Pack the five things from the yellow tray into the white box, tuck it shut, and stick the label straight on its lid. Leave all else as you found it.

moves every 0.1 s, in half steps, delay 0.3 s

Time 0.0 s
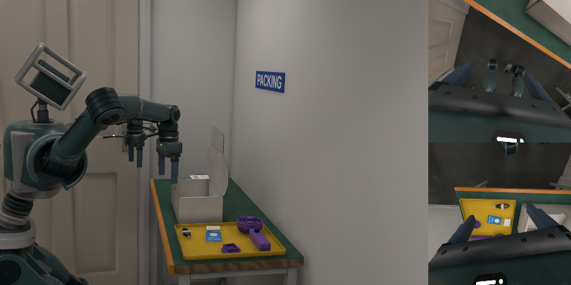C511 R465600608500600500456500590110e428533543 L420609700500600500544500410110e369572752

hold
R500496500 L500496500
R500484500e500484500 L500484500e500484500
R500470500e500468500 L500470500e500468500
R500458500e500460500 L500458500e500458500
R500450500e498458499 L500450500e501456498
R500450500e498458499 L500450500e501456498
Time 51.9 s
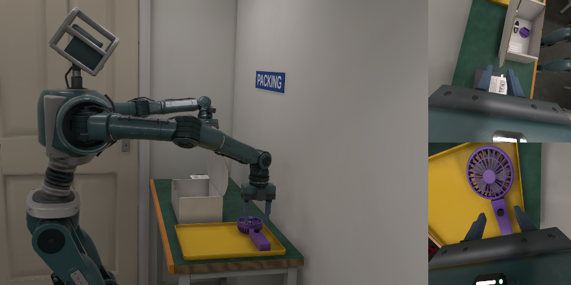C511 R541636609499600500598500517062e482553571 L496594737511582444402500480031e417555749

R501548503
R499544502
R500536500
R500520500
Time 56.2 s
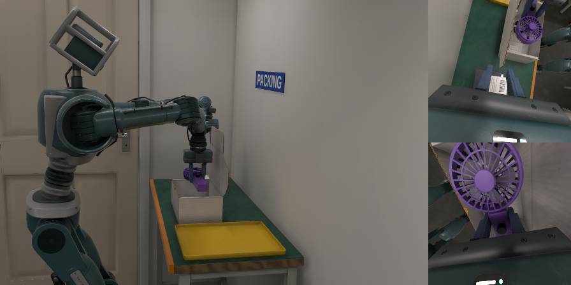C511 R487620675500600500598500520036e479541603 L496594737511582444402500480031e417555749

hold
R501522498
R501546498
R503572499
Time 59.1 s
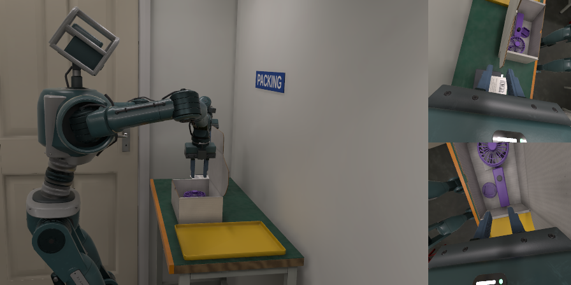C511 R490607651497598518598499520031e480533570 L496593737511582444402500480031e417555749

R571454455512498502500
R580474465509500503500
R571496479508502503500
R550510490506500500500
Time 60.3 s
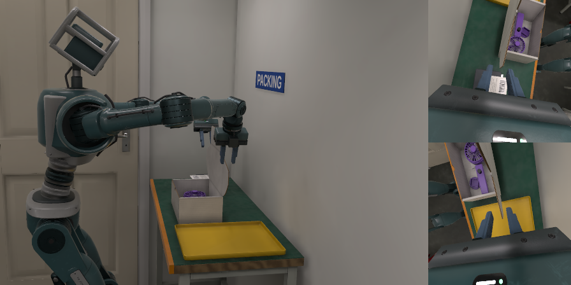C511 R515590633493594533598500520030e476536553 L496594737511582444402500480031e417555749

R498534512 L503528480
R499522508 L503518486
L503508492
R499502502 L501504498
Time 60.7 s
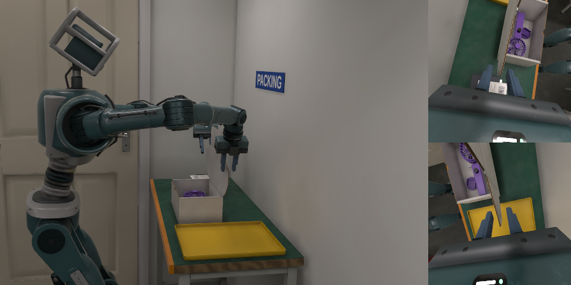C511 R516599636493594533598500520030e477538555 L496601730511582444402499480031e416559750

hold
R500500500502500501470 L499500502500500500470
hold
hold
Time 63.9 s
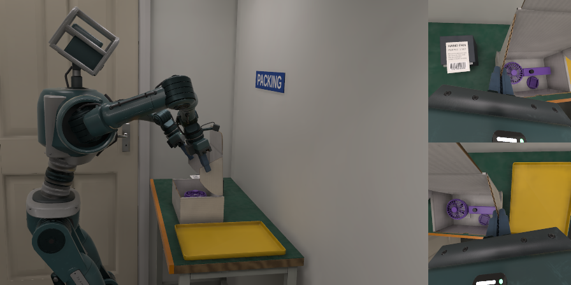C511 R497601645536592515541499409002e476524565 L480603711561579500498502400002e391560763

R479518512507526481500e504500548 L487516478499474478500
R478520507507522479500 L487518483500480477500
R476526502508514473500 L484524486502488471500
R475530498507506469500 L480530491505496468500
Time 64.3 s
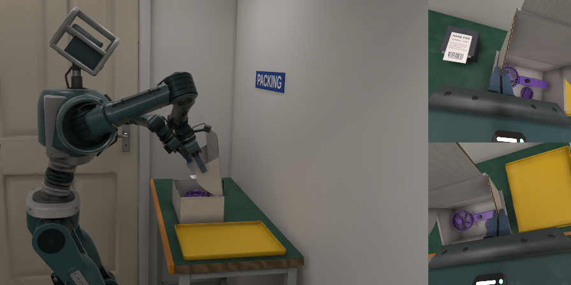C511 R494602648546588509519500402002e476521575 L479605706566573514521500402002e399564760

R477534494506502466500 L480532495505502468500
R479536493503498467500 L482532498507506469500
R483536489499494468500e506534561 L484530503510510472500
R486532486496488471500e497530561 L485528505513516475500
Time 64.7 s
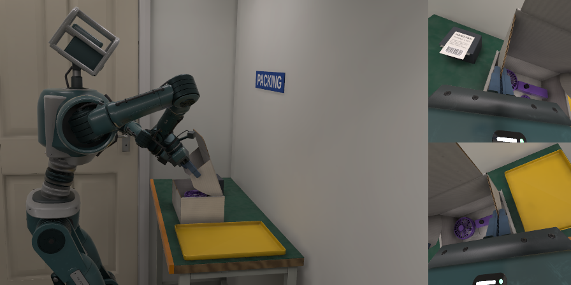C511 R489608649567573510510505401002e478524585 L475611704581553524531496405002e399574758

R490526488493488478500e496526545 L489522507512516483500
R493518491493490485522e498524529 L492514504510512491500
R498512493 L497506501506508496500
hold
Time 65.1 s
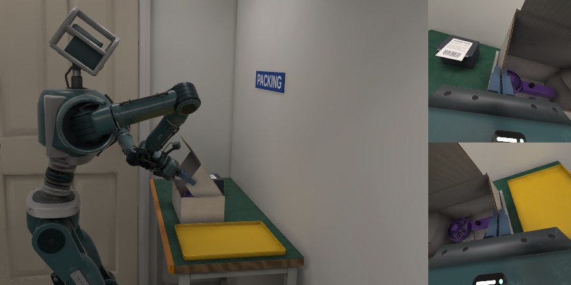C511 R485614647582555517518503402002e478530598 L472618705593532521523499403002e390581758

L498500499
R500500500498500499500
hold
R496498499
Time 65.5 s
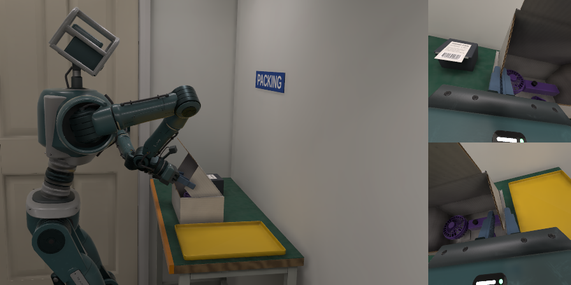C511 R485616646584552518521500402024e478533601 L471619705594528518519501402002e387581759

R482488496
R466478494498500499500
R459468502492490504500
R459464513485482507500
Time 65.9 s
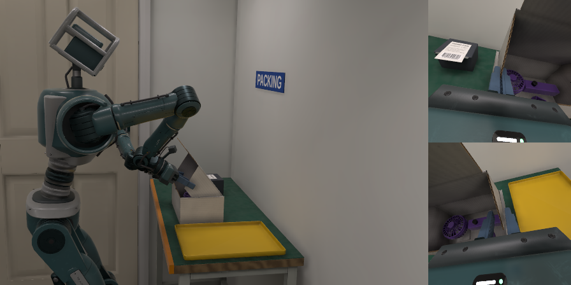C511 R484616645584552518522499402024e478533601 L471619705594528519519501402002e387581759

R465462521480476508500e481444500
R468460525480474510532e477438494
R472458526480474510500
R473458527480472510500
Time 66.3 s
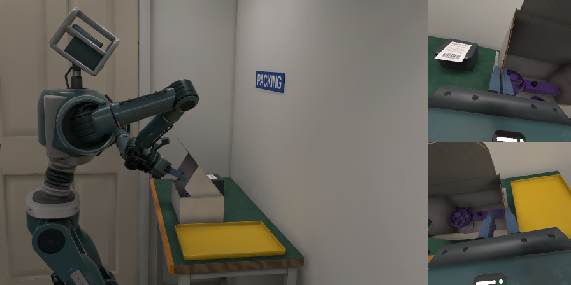C511 R476610646581555520528494404024e476528602 L471619705594528519519501402002e387581759

R473458527478472509500
R473458527478474509500
R475458527480474510500
R477456528480472510500
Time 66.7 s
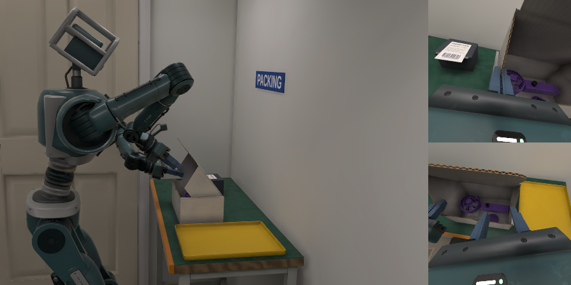C511 R469599652571565527550481416051e472515599 L471619705594528519519501402002e387581759

R478456526480472510500e475462474
R480456527478474509500
R484456526478474509500
R489456526480472510500
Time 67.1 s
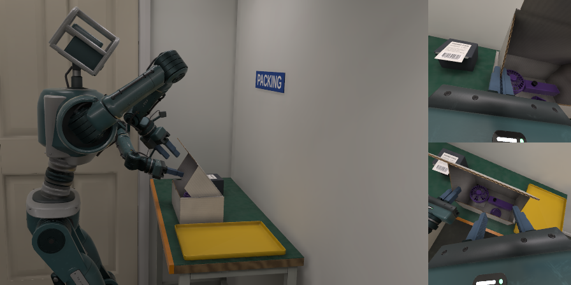C511 R464590658560574529568472432056e467506593 L471619705594528518519501402002e387581759

R499456525478472509500
R512458526478472509500
R526468522479472512500
R538480518479472512500
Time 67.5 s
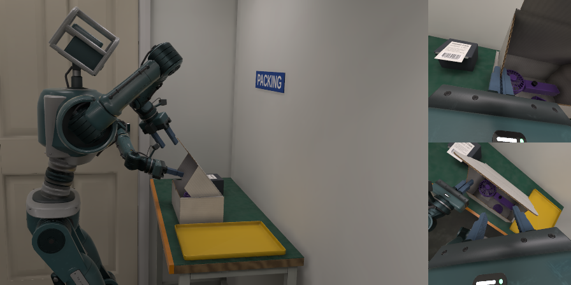C511 R461580664549583528582468452056e463501589 L471619705594528518519501402002e387581759

R548490515478472509500
R550494514478474507500
R550496516478474507500
R548498519478472509500
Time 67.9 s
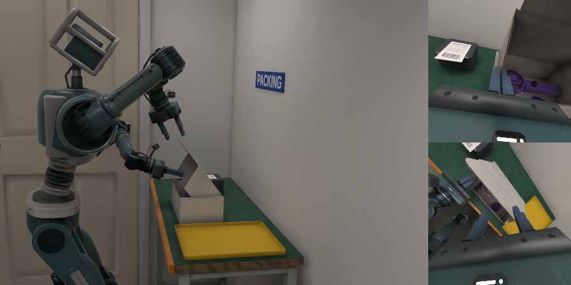C511 R467574669537590522592469476056e466503586 L471619705594528518519501402002e387581759

R545502523480472510500
R542506526480472508500
R529518521483476507500
R514526514485480505500
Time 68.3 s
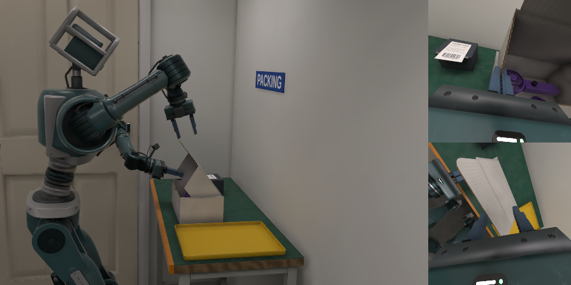C511 R478573673527595513596473500056e470509590 L471619705594528518519501402002e387581759

R504518506490488503500
R499506502
hold
hold
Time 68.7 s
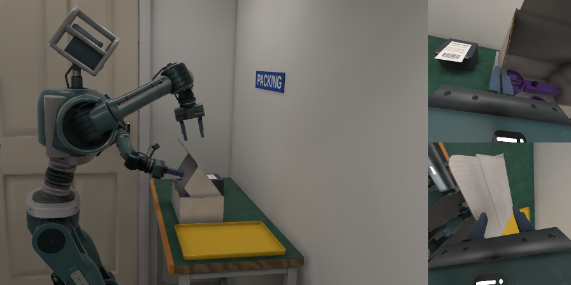C511 R483577677520598505596479519056e472515598 L471619705594528518519501402002e387581759

R491508497e497494497
R479516493
R469524493500498500500
R466534494
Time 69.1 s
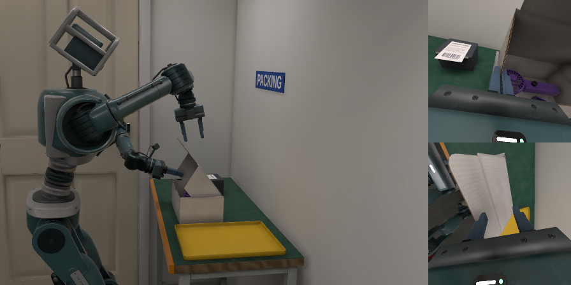C511 R483578677520598504596479520056e472515599 L471619705594528518519501402002e387581759

R472546494
R484552496
R498558499
R512558502
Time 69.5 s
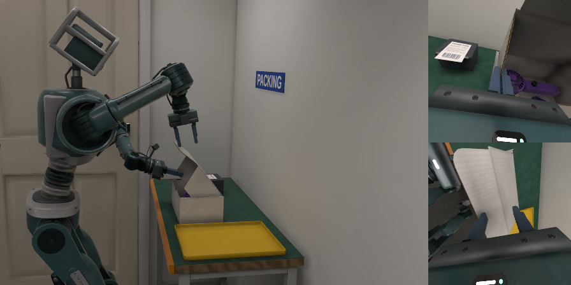C511 R477584675520598505596479520055e471515599 L471619705594527518519501402002e387581759

R524556504
R534552506
R538548507
R540546508
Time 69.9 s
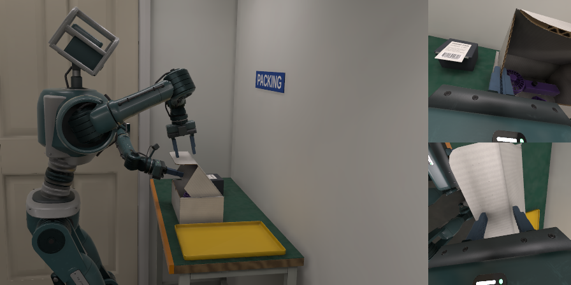C511 R476595675519598504596480521056e473519600 L471619705594528519519501402002e387581759

R534538506
R524528504 L500500500500502500522
R516516502
hold
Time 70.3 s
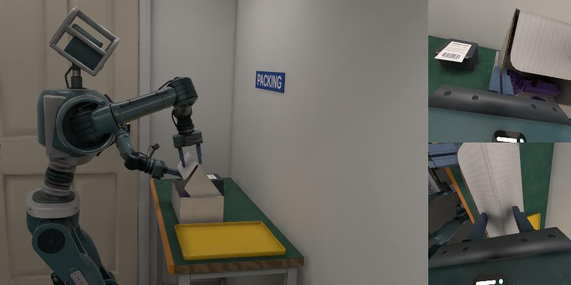C511 R482604676519598504596480521056e476526602 L471619705594528519519501402002e387581759

R506504500501502498500 L500500500
hold
hold
L498498499
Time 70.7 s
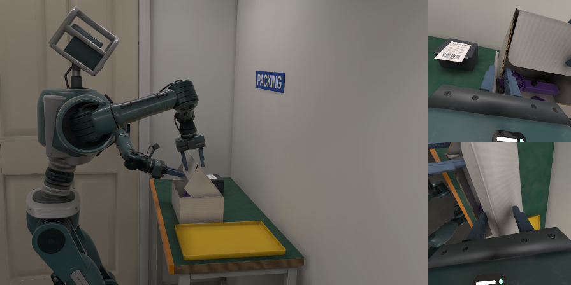C511 R484607677519598504596480521056e476528603 L471619705594528518518501402024e387581759

L480492497
L458488493e483494507
L449488499508500501500e480492508
R504502501501500496500 L453490507519502500500
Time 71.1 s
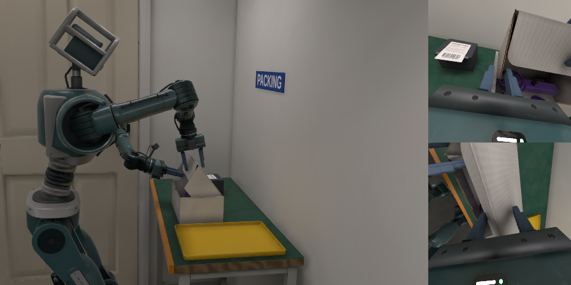C511 R484607677519598504596480520056e476528603 L470619705594528518518501402024e387581759

R498508499501500490500 L468500518527504501500
R492516497504500482500e490480509 L482506532533504503500
R488526498505500474500e487478519 L495510537535504502500
R482534496506500466500e485486529 L501512539535504502500
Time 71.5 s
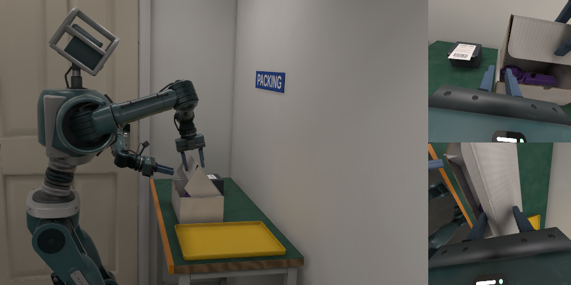C511 R484607677521598505596478520056e476528603 L460617705594527519517511402024e382579761

R480542495507500462500e481492542 L505514538535502502500
R480544495507500464500 L506516536535504502500
R484540496504502478500 L511516536537504503500
R486534497 L513516534537504503500
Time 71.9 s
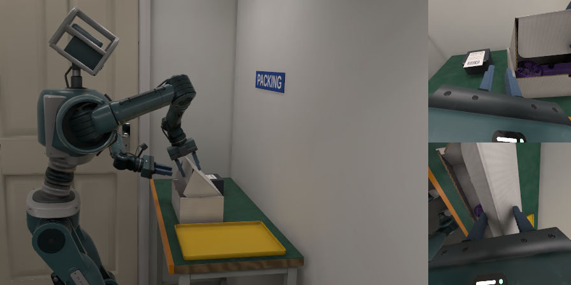C511 R481612676541591509589458519056e474524606 L458619713595523523514537408024e378576763

R486524497496500516500 L514516531535504502500
R486516497493498531503 L514518531535504504500e508494501
R486512497493500538500 L514518531535504504500e511494500
R486512497494500540506 L516516531535504502500e509498499
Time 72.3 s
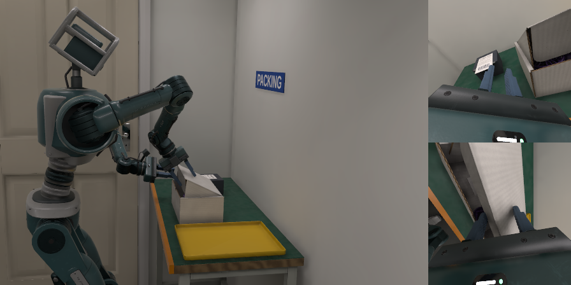C511 R477620675553584511582446517057e471526614 L461622721595518526510561421024e376575763

R484512496493500542500 L516516531535504502500e507502498
R486512497492500540506 L514516531535504502500e507502498
R486514497492500540500 L514516531535504502500e509500499
R492514499493500538503 L514516531535504502500
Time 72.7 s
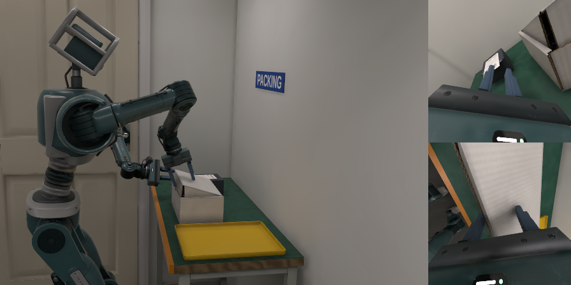C511 R474622674528596506594471520066e474529609 L464626728595513527506580441024e378574763

R494514500493500531500 L516516531535504502500
R498516499496500522500 L516516533535502504500
R498516499498500512500 L516514531535502504500
R500516500 L518512528535504502500
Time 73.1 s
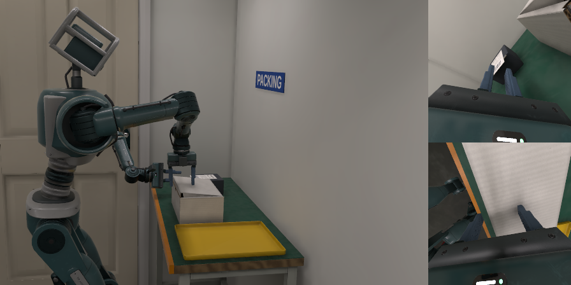C511 R472624674501600500598499520075e478537605 L467629735596507527503593464024e380575763

R500512500499500502500 L519510524532504501500
L519508519526502503500e518498496
L511504510514502503500
hold
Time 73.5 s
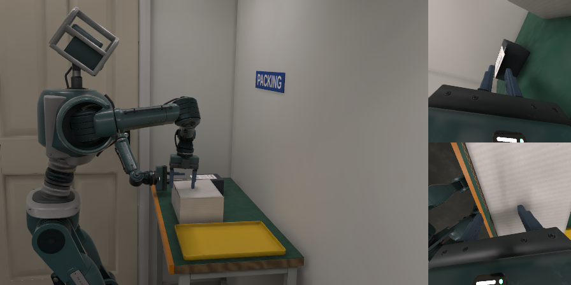C511 R472627674494600499598506520075e479542605 L471632742597502526501600491024e382575762

L499500502500500500500
hold
L504500501
L520502505
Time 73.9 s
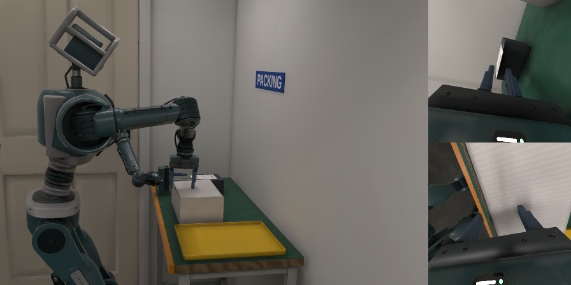C511 R472627674494600499598506520075e479542605 L473633743597500524500600500024e384575762

L536502511
L540500512
L535500508
L520502505
hold
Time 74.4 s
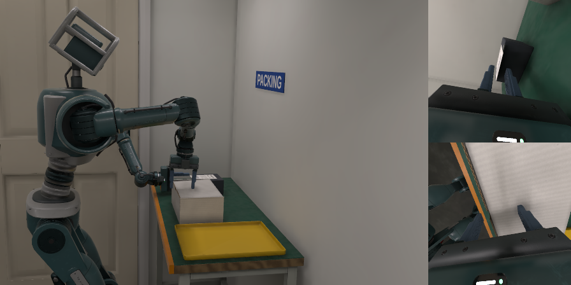C511 R472627674494600499598506520075e479542605 L476633744597500525500600500024e386576761

L500502500
L500500500500500500476
hold
hold
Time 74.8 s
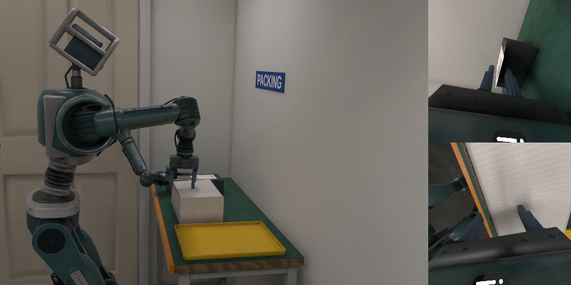C511 R472627674494600499598506520075e479542605 L482633746597500525500600500024e388576761

hold
hold
hold
hold
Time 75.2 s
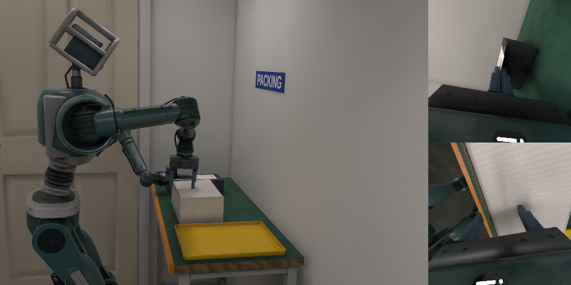C511 R472627674494600499598506520075e479542605 L482633746597500525500600500000e388576761

hold
R503482499 L494480498
R510460497499500502460 L490456492
R540452489501500498460 L486434469e479464516
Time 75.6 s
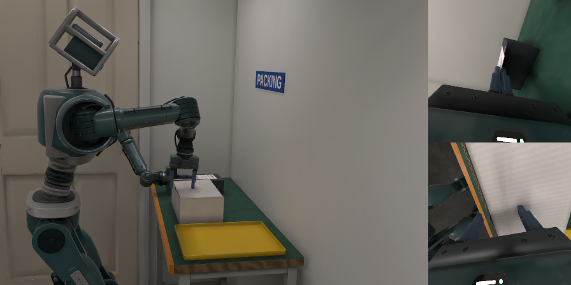C511 R472627674494600499598506520075e479542605 L482633746597500525500600500000e388576761

R574456478502498494460 L491426443499500502500
R593466472502500494460 L501438422
R592474474502500494460 L503452408501502503500
R573480480502500494465 L500466398499502502500e546510485
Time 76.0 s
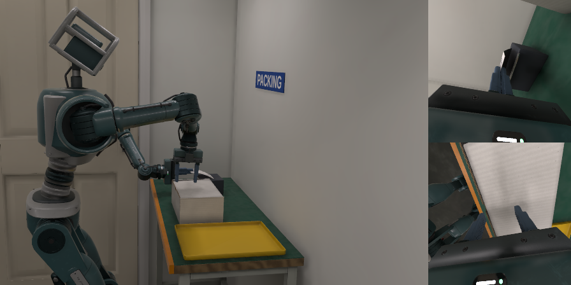C511 R478619672495600499598505520058e479539603 L479622741597501525499600500000e385571763

R552486487499500496500 L497480395499502502500e562516475
R526492492 L495492394499502504500
R507498498 L494502394499502504500
L492506393499502502500
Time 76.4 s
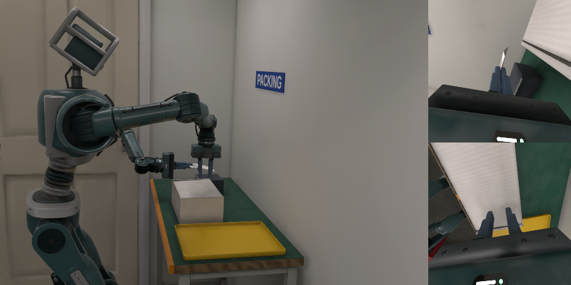C511 R495614668499600500598501521027e480537596 L480613723597503524497600499000e390571762

R500502500 L492506393499502504500e566546441
L492506393499502504500e565544432
L492506397e557542429
L493504419499502502500
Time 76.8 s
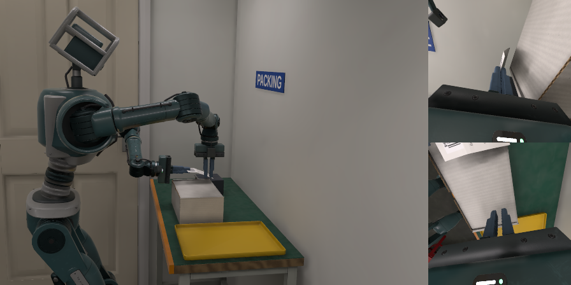C511 R498613667500600500598500521010e480537596 L478613700597506522494600499000e404579753

L496502446
L499502474499500502500
L499500491
hold
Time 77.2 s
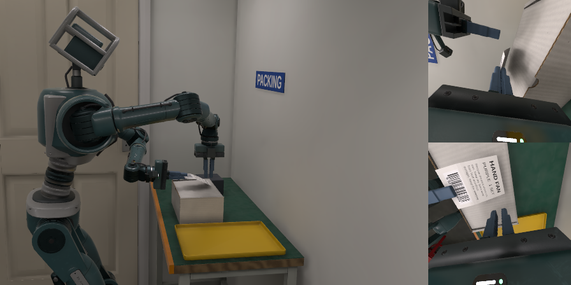C511 R498613667500600500598500521010e480537596 L477614677597509521492600498000e416588738

L500500500
R499500502 L500502500
R496508518 L501514496
R494520534 L502524494500502500500
R491538550 L501528496
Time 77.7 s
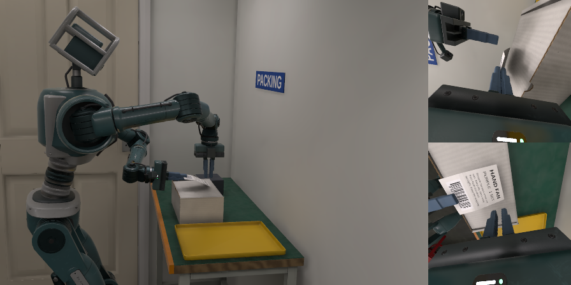C511 R498613667500600500598500521010e480537596 L477614675597509521491600498000e418590736

R489550555 L500526500
R492548540 L500516500
R498540518
R500530506
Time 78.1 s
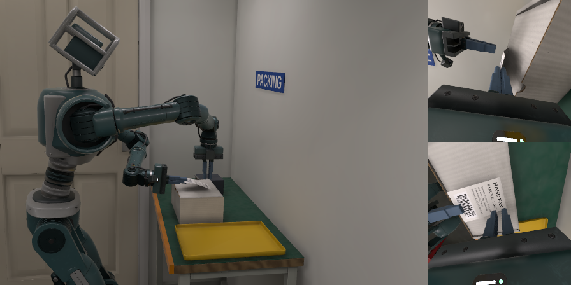C511 R497617673500600500598501520010e479541603 L477618674598509520491600498000e417592734

R499520502 L500500500500500500510
R500510500 L500500500500500500509
hold
hold
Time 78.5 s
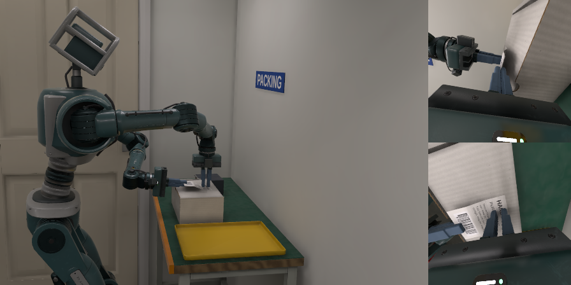C511 R495626679500600500598501521010e478547610 L477620674598509520491600498000e417593734

L497500501
L485498499e503500499
L470496500e497502503
L453492513e468516518
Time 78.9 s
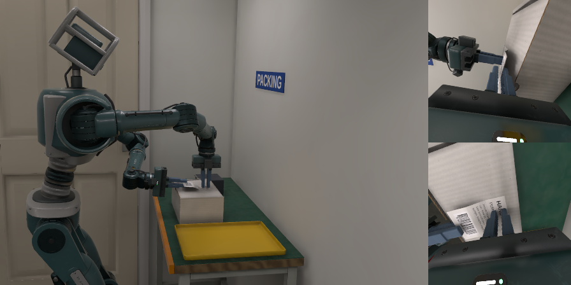C511 R495627679500600500598500521010e478547610 L477620674598509520491600498008e417593734

R500508500 L442490532e437524539
R496496499 L440488544e430514547
R486484497 L445488546e430504547
R467484492 L459490536e438504537
